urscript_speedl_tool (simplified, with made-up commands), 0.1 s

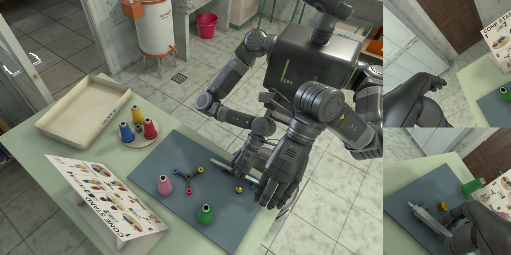R 184 907 487, -16 98 6, -49 -3 -87, 9, tips 15 36 124, 24 59 126, 7 59 125, -10 40 64, -21 39 58. L 183 561 281, 0 100 0, 56 0 83, 96, tips 15 12 123, 21 -106 124, 4 -106 125, -13 -107 122, -28 -104 102. Camera 941, -1 78 63, 100 1 0

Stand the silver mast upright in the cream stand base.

right: speedl(in_tool([-0.004, 0.000, -0.035, 0.00, 0.00, 0.00]), a=5)
right: rq_move(255)
right: set_thumb([0.000, 0.000, 0.000])
right: set_index([0.004, -0.010, -0.001])
right: set_middle([-0.006, -0.021, 0.005])
right: set_ring([0.000, 0.000, -0.012])
right: set_little([0.000, 0.000, 0.000])
left: speedl(in_tool([0.000, 0.000, 0.000, 0.00, 0.00, 0.00]), a=5)
left: rq_move(0)
left: set_thumb([0.000, 0.000, 0.000])
left: set_index([0.000, 0.000, 0.000])
left: set_middle([0.000, 0.000, 0.000])
left: set_ring([0.000, 0.000, 0.000])
left: set_little([0.000, 0.000, 0.000])
